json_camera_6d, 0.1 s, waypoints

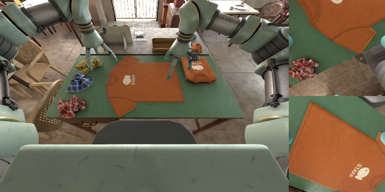R 165 -158 529, 0 53 85, -100 0 0, 142, tips 0 -82 147, 71 41 147, -71 41 147. L -246 -207 546, 0 53 85, 100 0 0, 142, tips 0 82 147, 71 -41 147, -71 -41 147. Base. Head 0 58. Camera 1513, 0 -53 -85
{"right": {"position": [0.165, -0.158, 0.529], "rotation": [0.001, 0.850, -0.527, -1.000, 0.000, -0.001], "gripper": 0.142, "thumb": [0.000, -0.082, 0.147], "index": [0.071, 0.041, 0.147], "middle": [-0.071, 0.041, 0.147]}, "left": {"position": [-0.246, -0.207, 0.546], "rotation": [-0.001, -0.850, 0.526, 1.000, -0.001, 0.000], "gripper": 0.142, "thumb": [0.000, 0.082, 0.147], "index": [0.071, -0.041, 0.147], "middle": [-0.071, -0.041, 0.147]}, "base": [0.000, 0.000, 0.000], "head": [-0.001, 1.012]}

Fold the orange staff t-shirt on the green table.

{"right": {"position": [0.167, -0.158, 0.535], "rotation": [0.001, 0.850, -0.527, -1.000, 0.000, -0.001], "gripper": 0.142, "thumb": [0.000, -0.082, 0.147], "index": [0.071, 0.041, 0.147], "middle": [-0.071, 0.041, 0.147]}, "left": {"position": [-0.247, -0.206, 0.552], "rotation": [-0.027, -0.849, 0.527, 1.000, -0.024, 0.014], "gripper": 0.142, "thumb": [0.000, 0.081, 0.147], "index": [0.070, -0.041, 0.147], "middle": [-0.070, -0.041, 0.147]}, "base": [0.000, 0.000, 0.000], "head": [-0.003, 1.010]}
